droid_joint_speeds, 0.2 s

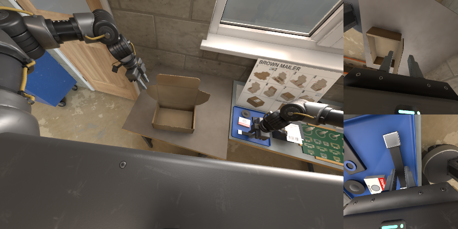R joints 71 59 -113 98 -52 -15 43, 406 -441 20, 0 0 -100, -99 12 0, 21. L joints 92 38 -100 98 -65 9 60, 538 205 230, -1 -31 -95, 100 -2 0, 39. Torso joints 818. Base. Camera 114 8 725, 46 6 -89, 13 -99 0

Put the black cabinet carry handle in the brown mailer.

[0.21, 0.15, 0.08, 0.28, -0.29, 0.01, 0.14, 1.00, 0.00, 0.00, 0.00, 0.01, 0.00, 0.00, 0.00, 0.64, 0.000, 0.000, 0.000, 0.00]
